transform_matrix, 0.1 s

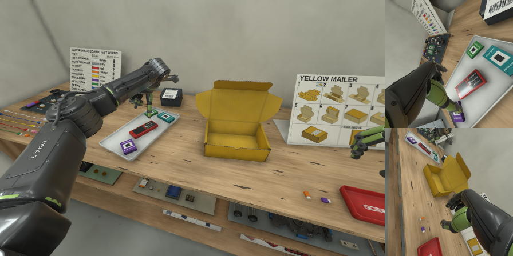R 412 -293 220, 20 3 -98, 64 75 16, 37, tips 16 21 125, 20 72 125, 4 72 125, -12 73 122, -27 75 109. L 591 405 118, -31 14 -94, -47 -88 2, 72, tips 15 12 123, 16 -106 124, 6 -44 74, -10 -40 66, -21 -39 60. Base. Head 16 39. Camera 104 23 483, 75 22 -63, 28 -96 0
right matrix: -0.741 0.641 0.201 0.412 0.659 0.751 0.035 -0.293 -0.129 0.158 -0.979 0.220; gripper: 0.037; thumb: 0.016 0.021 0.125; index: 0.020 0.072 0.125; middle: 0.004 0.072 0.125; ring: -0.012 0.073 0.122; little: -0.027 0.075 0.109
left matrix: 0.826 -0.470 -0.311 0.591 -0.448 -0.882 0.144 0.405 -0.342 0.020 -0.940 0.118; gripper: 0.072; thumb: 0.015 0.012 0.123; index: 0.016 -0.106 0.124; middle: 0.006 -0.044 0.074; ring: -0.010 -0.040 0.066; little: -0.021 -0.039 0.060
base: 0.000 0.000 0.000
head: 0.287 0.679

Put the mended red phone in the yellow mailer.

right matrix: -0.741 0.641 0.201 0.412 0.659 0.751 0.035 -0.294 -0.129 0.158 -0.979 0.220
left matrix: 0.831 -0.462 -0.312 0.587 -0.439 -0.887 0.143 0.415 -0.342 0.018 -0.939 0.072; gripper: 0.051; thumb: 0.015 -0.004 0.124; index: 0.016 -0.094 0.126; middle: 0.006 -0.044 0.075
